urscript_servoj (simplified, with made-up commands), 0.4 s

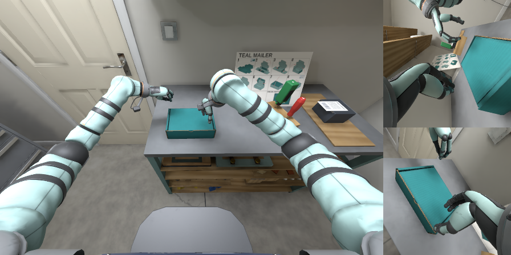R joints 59 30 -37 105 86 -125 88, 495 -64 153, -14 -5 -99, 95 28 -15, 44, tips 13 11 105, 18 68 105, 4 68 105. L joints 52 35 -24 76 109 -67 -52, 616 109 149, 44 -32 -84, -5 92 -38, 0, tips 11 -36 103, 18 -42 105, 3 -41 105. Torso joints 284. Base. Head 0 46. Camera 117 2 547, 63 0 -78, 0 -100 0
right: servoj([1.0288, 0.5187, -0.6413, 1.8406, 1.5041, -2.1750, 1.5283])
right: rq_move(116)
right: set_thumb([0.013, 0.011, 0.105])
right: set_index([0.018, 0.068, 0.105])
right: set_middle([0.004, 0.068, 0.105])
left: servoj([0.9052, 0.6149, -0.4228, 1.3313, 1.8960, -1.1696, -0.9018])
left: rq_move(255)
left: set_thumb([0.011, -0.036, 0.103])
left: set_index([0.018, -0.042, 0.105])
left: set_middle([0.003, -0.041, 0.105])
set_torso([0.284])
set_base([0.000, 0.000, 0.0000])
set_head([0.0015, 0.8029])

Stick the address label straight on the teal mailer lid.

right: servoj([1.0284, 0.5186, -0.6408, 1.8389, 1.5034, -2.1737, 1.5263])
right: rq_move(117)
right: set_middle([0.004, 0.067, 0.105])
left: servoj([0.8863, 0.6453, -0.3982, 1.3273, 1.9407, -1.1987, -0.9301])
left: set_thumb([0.011, -0.038, 0.102])
left: set_index([0.018, -0.040, 0.104])
set_base([0.001, -0.019, 0.0013])
set_head([0.0029, 0.8028])
